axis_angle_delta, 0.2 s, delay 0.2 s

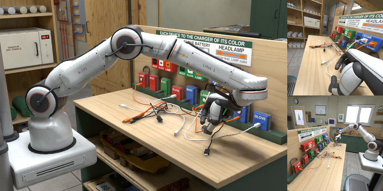R 544 -280 71, -24 36 -90, 60 79 16, 13, tips 24 42 155, 25 91 156, 9 62 105, -14 57 94, -30 56 84. Base. Camera -312 -1111 570, 55 78 -30, 81 -58 -2

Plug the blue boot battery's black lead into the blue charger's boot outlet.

position: -1.2 -0.9 -1.3; rotation: -0.26 0.12 0.96 17.2; gripper: 1.3; thumb: 0.0 0.0 0.0; index: 0.0 0.0 0.0; middle: 0.0 0.0 0.0; ring: 0.0 0.0 0.0; little: 0.0 0.0 0.0
